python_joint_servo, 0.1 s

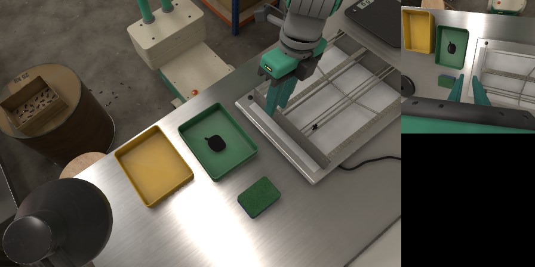R joints -19 94 81 75 -94 -90 -57, 743 -234 174, 5 -16 -99, -1 99 -16, 26. Camera 955 -529 751, -41 18 -89, 58 81 -10
arm.servo_j([-0.331, 1.640, 1.413, 1.301, -1.643, -1.574, -0.996])
arm.gripper.move(0.026)

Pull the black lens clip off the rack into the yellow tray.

arm.servo_j([-0.278, 1.664, 1.456, 1.106, -1.636, -1.638, -0.845])
